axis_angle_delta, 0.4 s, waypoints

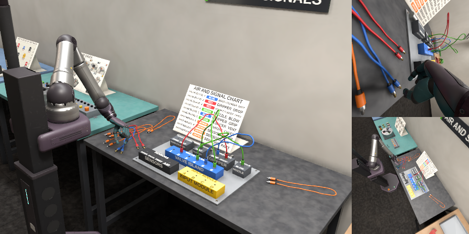R 368 -18 859, -39 -34 -86, 66 -75 0, 13, tips 16 27 124, 15 66 125, 6 44 74, -10 40 66, -21 39 60. Base. Camera -658 -1324 1726, 68 61 -40, 67 -74 2

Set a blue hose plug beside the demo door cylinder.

position: -1.1 -1.3 -2.1; rotation: -0.68 0.73 0.06 7.4; gripper: 0.0; thumb: 0.0 1.5 -0.3; index: 0.2 -1.5 -0.4; middle: 0.0 0.0 -0.3; ring: 0.0 0.0 -0.2; little: 0.0 0.0 -0.2
base: 0.0 0.0 0.0
